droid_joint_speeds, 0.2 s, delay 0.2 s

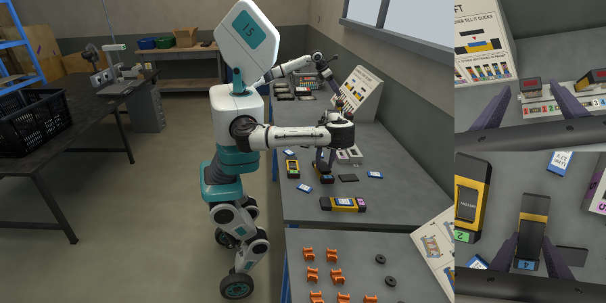R joints 100 29 -107 101 -83 77 -13, 447 -106 871, 0 0 -100, 99 -13 0, 48. L joints 93 42 -69 57 -101 76 0, 715 355 1063, 55 -13 -82, -22 -98 0, 81. Torso joints 326. Base. Camera -91 -1031 1595, 7 85 -53, 99 -12 -6

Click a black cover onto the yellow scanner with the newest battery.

[-0.08, -0.02, -0.04, -0.04, -0.06, -0.06, -0.01, 0.70, 0.00, -0.02, 0.00, -0.04, 0.00, 0.00, -0.02, 0.37, 0.000, 0.000, 0.000, 0.00]
